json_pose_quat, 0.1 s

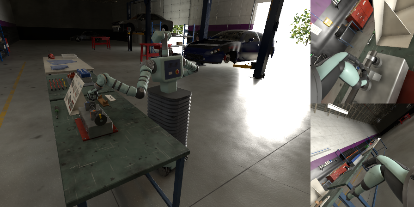R 402 -274 149, 21 98 -6, 98 -20 9, 81, tips 13 -10 103, 18 89 104, 3 90 105. L 109 728 169, 0 0 -100, -56 -83 0, 1, tips 16 -28 91, 16 -47 92, 5 -38 53. Base. Camera -1099 1230 666, 66 -64 -38, -69 -72 2
{"right": {"position": [0.402, -0.274, 0.149], "rotation": [0.408, -0.542, -0.483, -0.553], "gripper": 0.081, "thumb": [0.013, -0.010, 0.103], "index": [0.018, 0.089, 0.104], "middle": [0.003, 0.090, 0.105]}, "left": {"position": [0.109, 0.728, 0.169], "rotation": [0.000, 0.956, -0.292, 0.000], "gripper": 0.001, "thumb": [0.016, -0.028, 0.091], "index": [0.016, -0.047, 0.092], "middle": [0.005, -0.038, 0.053]}, "base": [0.000, 0.000, 0.000]}

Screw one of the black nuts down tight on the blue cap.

{"right": {"position": [0.402, -0.275, 0.149], "rotation": [0.408, -0.542, -0.483, -0.554]}, "left": {"position": [0.109, 0.729, 0.168], "gripper": 0.000, "thumb": [0.016, -0.034, 0.089], "index": [0.017, -0.041, 0.089]}}
